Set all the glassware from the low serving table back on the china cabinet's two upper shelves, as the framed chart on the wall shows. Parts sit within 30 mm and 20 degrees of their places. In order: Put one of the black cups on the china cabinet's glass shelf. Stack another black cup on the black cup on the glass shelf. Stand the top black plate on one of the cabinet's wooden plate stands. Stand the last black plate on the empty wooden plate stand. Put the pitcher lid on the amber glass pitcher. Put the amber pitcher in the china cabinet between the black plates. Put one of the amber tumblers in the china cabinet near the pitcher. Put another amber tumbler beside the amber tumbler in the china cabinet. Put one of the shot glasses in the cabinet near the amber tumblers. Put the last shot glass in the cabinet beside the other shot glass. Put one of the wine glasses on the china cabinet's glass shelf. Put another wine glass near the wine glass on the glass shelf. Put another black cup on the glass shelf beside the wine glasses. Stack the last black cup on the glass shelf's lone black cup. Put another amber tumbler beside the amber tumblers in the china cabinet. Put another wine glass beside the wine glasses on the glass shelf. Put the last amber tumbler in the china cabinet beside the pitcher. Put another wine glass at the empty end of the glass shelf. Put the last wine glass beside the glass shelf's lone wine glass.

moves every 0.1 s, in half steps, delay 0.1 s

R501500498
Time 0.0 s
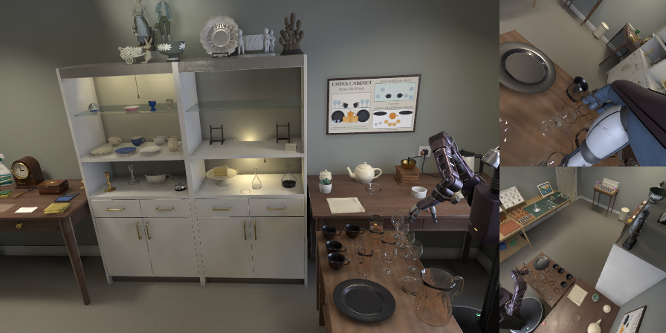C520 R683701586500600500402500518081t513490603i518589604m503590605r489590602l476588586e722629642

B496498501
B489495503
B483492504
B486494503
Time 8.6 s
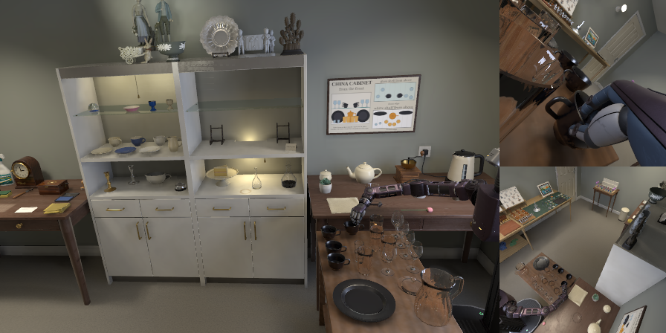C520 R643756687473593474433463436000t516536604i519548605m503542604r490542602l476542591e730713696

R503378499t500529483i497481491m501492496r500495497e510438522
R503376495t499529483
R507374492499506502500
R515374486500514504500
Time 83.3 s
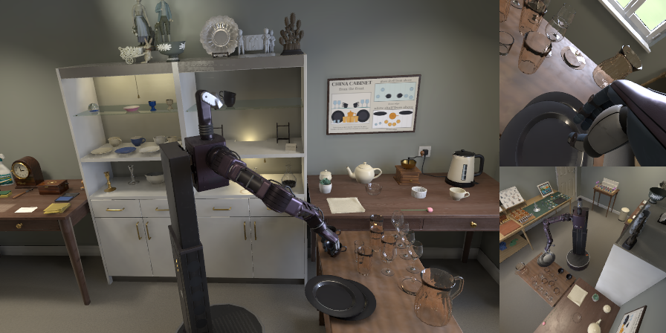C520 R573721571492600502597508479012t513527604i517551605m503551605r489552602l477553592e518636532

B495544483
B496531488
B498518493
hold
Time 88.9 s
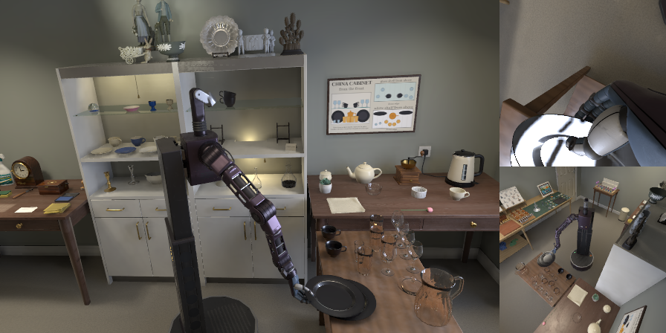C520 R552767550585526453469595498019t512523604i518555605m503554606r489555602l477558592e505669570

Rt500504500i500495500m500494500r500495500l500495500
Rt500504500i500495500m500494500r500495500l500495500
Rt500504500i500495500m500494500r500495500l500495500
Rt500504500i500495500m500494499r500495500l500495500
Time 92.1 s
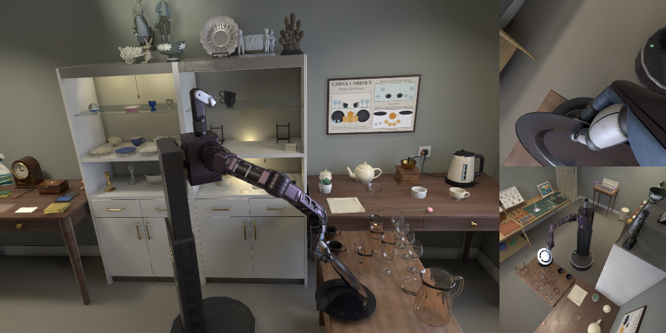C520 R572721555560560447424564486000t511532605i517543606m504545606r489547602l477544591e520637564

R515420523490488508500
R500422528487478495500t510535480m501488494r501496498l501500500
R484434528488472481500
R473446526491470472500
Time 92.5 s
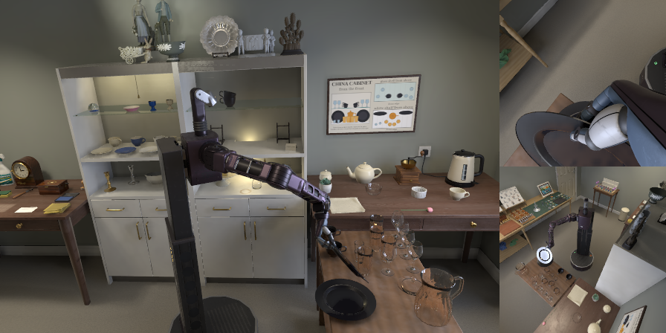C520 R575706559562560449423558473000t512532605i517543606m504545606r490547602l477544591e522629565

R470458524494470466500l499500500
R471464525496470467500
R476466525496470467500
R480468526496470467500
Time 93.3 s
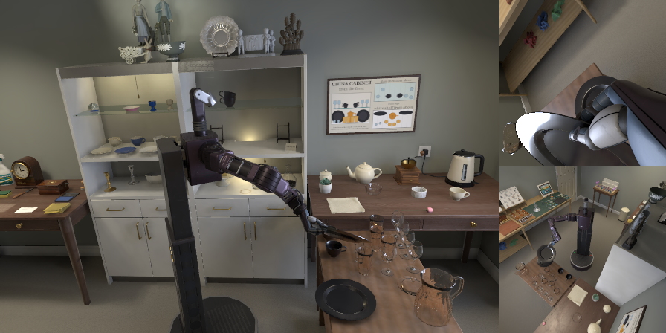C520 R569693569595523480470578445000t512532605i517543606m504545606r490548601l477544591e510624550

R495484516496468467500e464530474
R494484515496470467500e462528473
R492480514494470466500e467522478
R487478513494470466500t510535479m500487493l501500500e470512480
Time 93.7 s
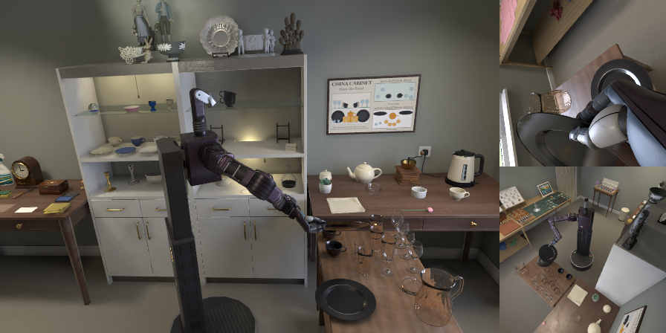C520 R568690572600502500498579438000t512532605i517543606m505545606r490548602l477544591e504629545

R483476513495468465500e469512482
R477476515497468466500
R473474514494468466500i499483492m503489495l499500500
R471472513494468466500m503491496r500499500
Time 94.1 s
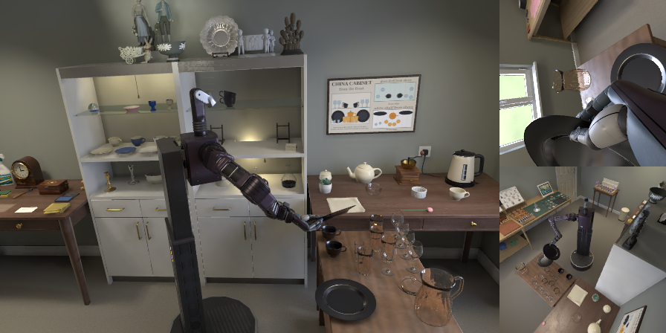C520 R565685576596481522528573438000t511532605i517542605m501545605r490546601l478545591e498631541

R469468514496468467500
R467464517497468466500t511535479m501488493r500497499
R464460521497470466500
R463456523497470466500
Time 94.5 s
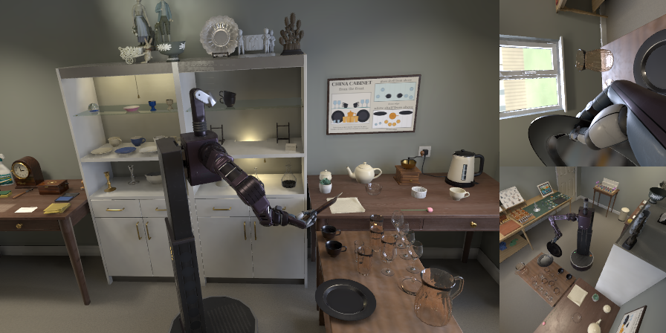C520 R559678579583463542556562444000t512532605i517543606m506544605r490548601l478546592e494631538

R462450524496468467500m498487493l497498500
R463448527496468467500
R462442529496468467500
R460438532496470467500m501491496l500497499
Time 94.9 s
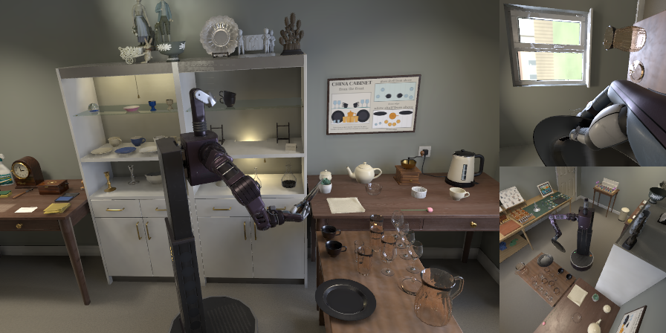C520 R551669584563450560578545456000t512532605i517543606m502544605r490547601l476546592e489629536

R459434534499470467500m502493497l501497499
R458434536498468468500
R457434537498468468500m501491496
R456432539496470467500
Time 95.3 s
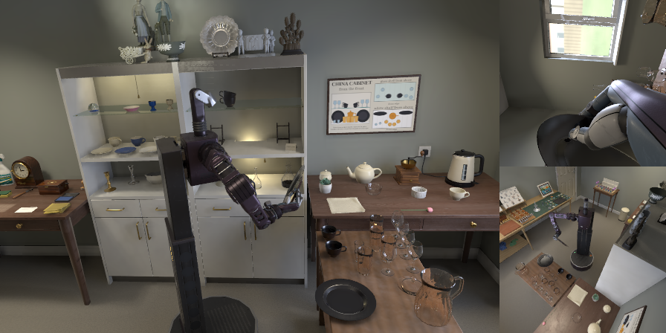C520 R542656591537442573593526474000t513532605i517543606m503544605r490546601l477545592e485626533

R457430542498470468500
R456428544498468468500
R455428545498468468500
R454428547498468468500
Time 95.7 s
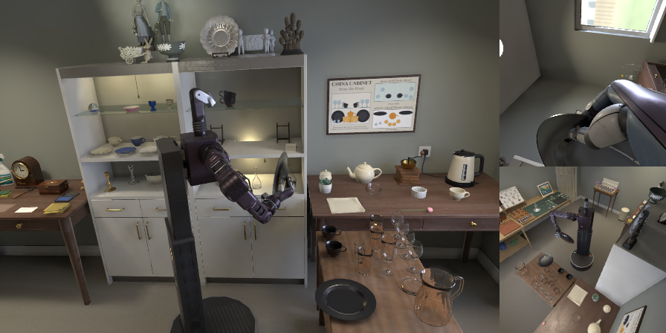C520 R532643599508440580600505494000t513532605i517543606m504543605r490546601l477545592e480622532

R454428547498470468500
R456430546497472470500
R463440539498476476500i498481491m500491495l500499500
R473454530500482481500
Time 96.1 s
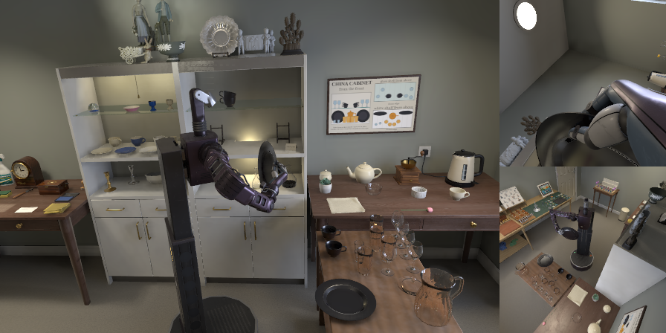C520 R522629608479445581598484514000t514533605i517544606m504543605r490545601l477544591e476620531

R485474517501490491500
R495488509502496497500
Rt507535479i497481491m500493496r500499500l500499500
hold
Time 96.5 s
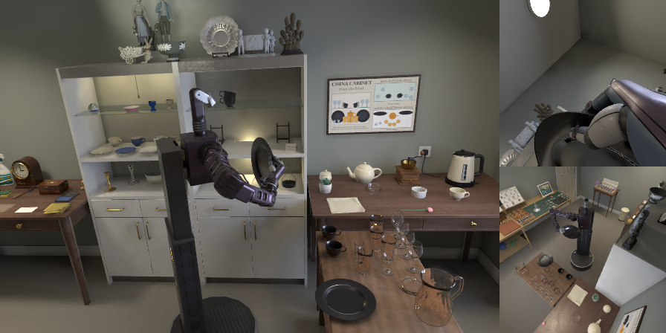C520 R519625610470447580595478521000t515533605i519543606m504542605r490545601l477543592e476619530

hold
R498498503503500502500 B501501502
Rm501494497r500499500l501499499 B503504508
B506508518
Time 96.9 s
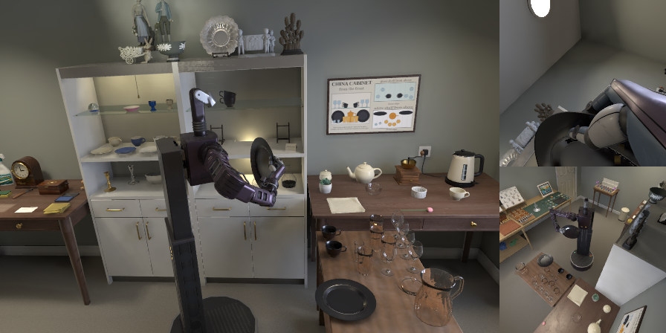C520 R519625611470447579595478521000t514533605i518544606m503542605r490545601l477543592e476619531

B509512528
R502498508503500502500 B511516537
B514521545
B516524553
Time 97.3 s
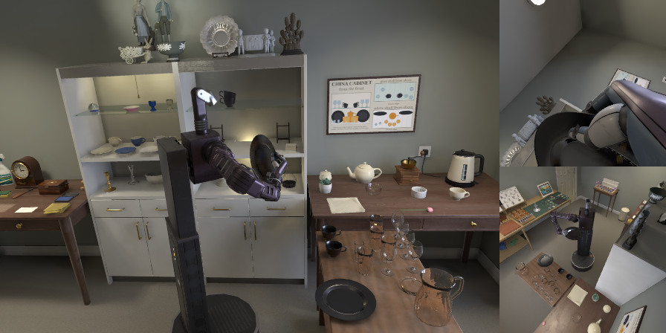C520 R523625626463446576593478529000t514533605i518544606m504542605r490545601l478543591e486619540

Rt506535479i498480490m500493496r500498499l500501500 B519528561
B520531567
B522533572
Rm501495497 B522535576
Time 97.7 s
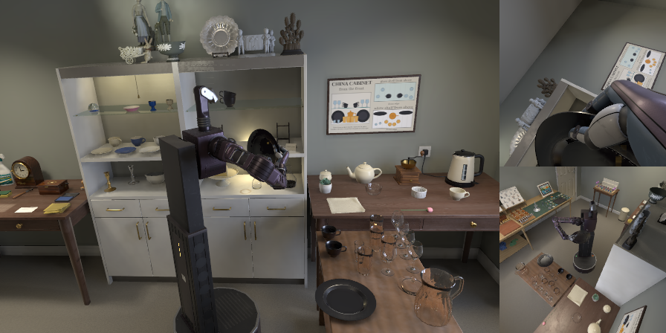C520 R527625658450446568586478546000t513533605i517544606m503542605r490544601l478543591e505619566

B523537580
B524538582
B525538583
R496496502 B525538584
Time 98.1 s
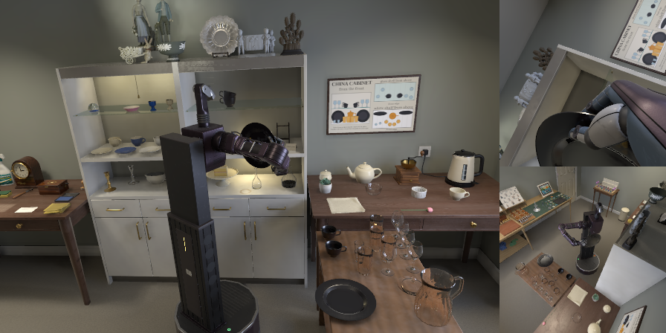C520 R522625700435446554573478565000t513533605i517544606m504543605r490544601l478544591e522619604

B524537581
B523537580
B522535575
B521533572
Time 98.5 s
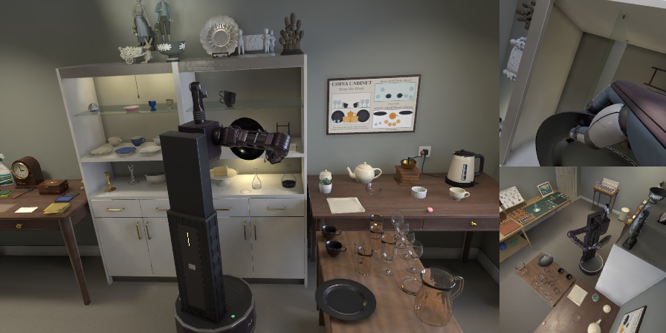C520 R508625740424446537555478581000t513533605i517544606m504543605r490544601l478544591e531619647

B520530566
B518527559
B516524552
B514520544
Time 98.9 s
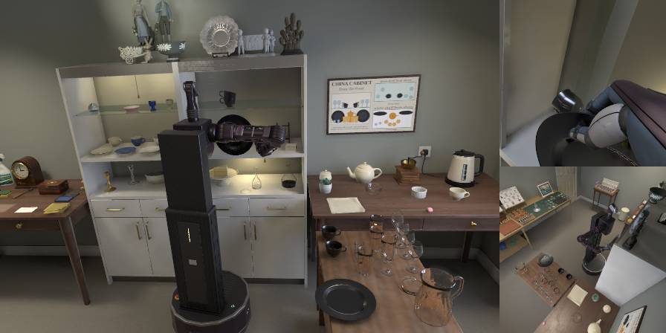C520 R490625768419446522539478590000t513533605i517544606m504543605r490544601l478544591e530619683

B511516536
B508512527
B505507517
hold
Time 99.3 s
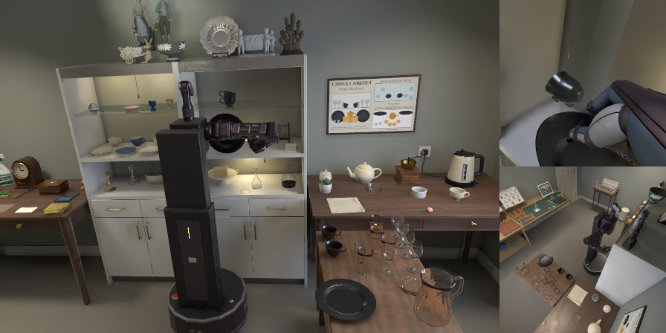C520 R479625781417446514530478593000t513533605i517544606m504543605r490545601l478544591e527619702

hold
hold
Rt506534480m500494498r501497499
hold
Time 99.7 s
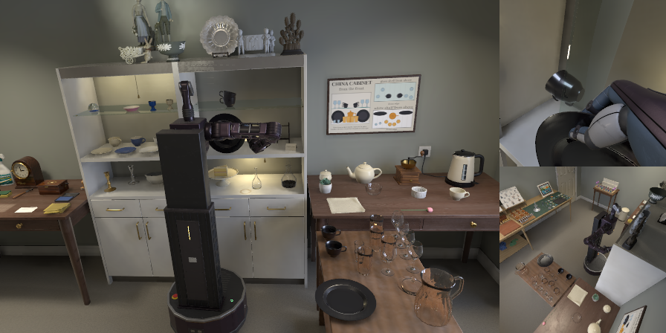C520 R479625781417446514529478593000t513533605i517544606m504543605r490544601l478544591e526619704

hold
hold
Rm501496498r500498499
hold
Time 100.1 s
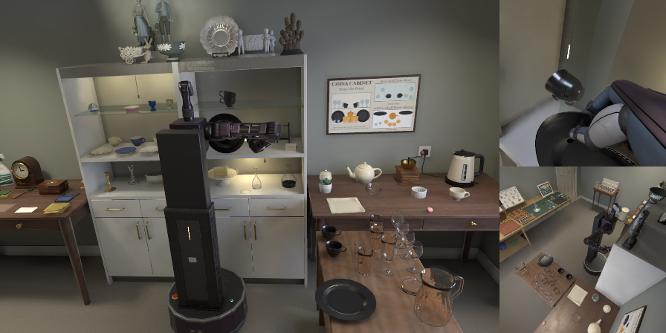C520 R478625781417446514529478593000t513533605i517544606m503543605r490544601l478544591e526619704

hold
R492510521501502503500m500495497
R491520543
R496516570
R504506588499502502500m501496499
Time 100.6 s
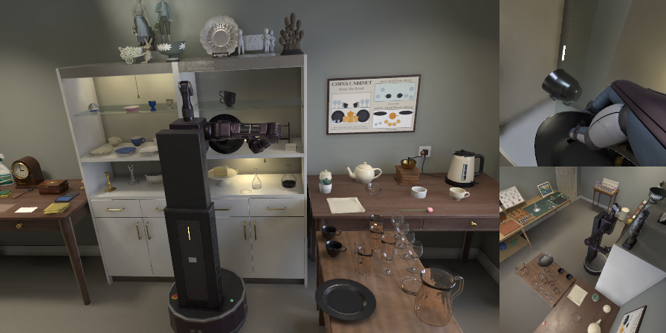C520 R478627785417446514530478593000t513533605i517544606m503543605r490544601l478544591e528621709

R506498596
R506496596
R506496596t505534480m500495497
R506496596
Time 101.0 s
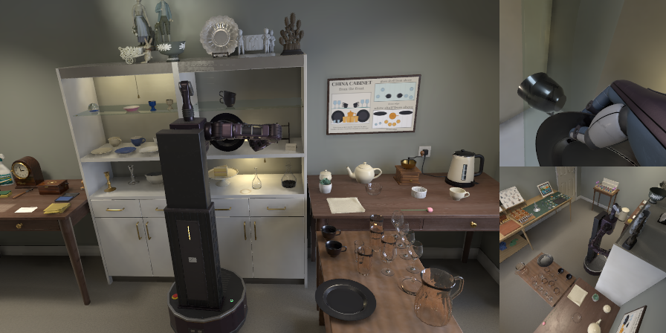C520 R479629803417446514530478593000t513533605i517544606m503543606r490544601l478544591e529627723

R508496597
R509494596e488512576
R509494596m501496499e483510580
R507496595
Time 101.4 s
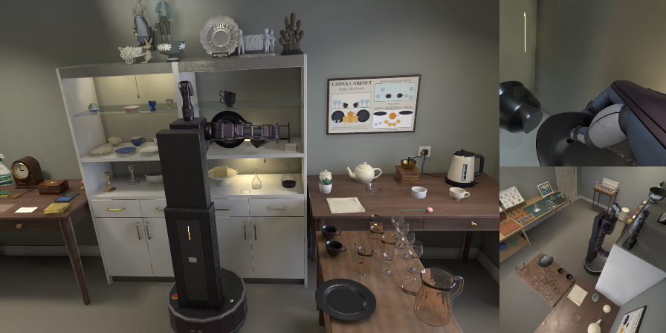C520 R482629822417446514530478593000t513533604i517544606m502543605r490544601l478544591e527631739

R503496593
R502494587
R499494581m500495497
R495494571
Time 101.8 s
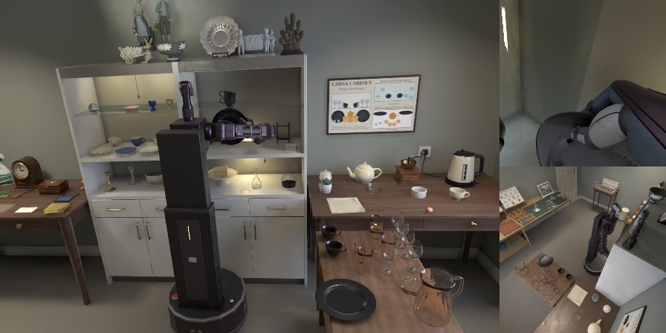C520 R483629841417446514530478593000t513533604i517544606m503543606r490544601l478544591e522633754

R494494566
R491494562m501496499
R482496554
R473496547
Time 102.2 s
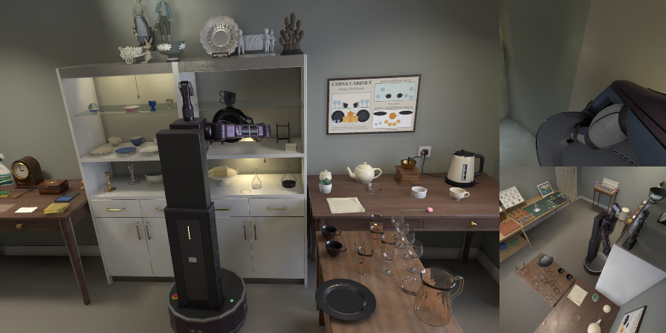C520 R482629855417447514530478593000t513533604i517544606m502543605r490544601l478544591e515635767

R461494530
R452494514
R450496503m501495497
R449496500e490500508
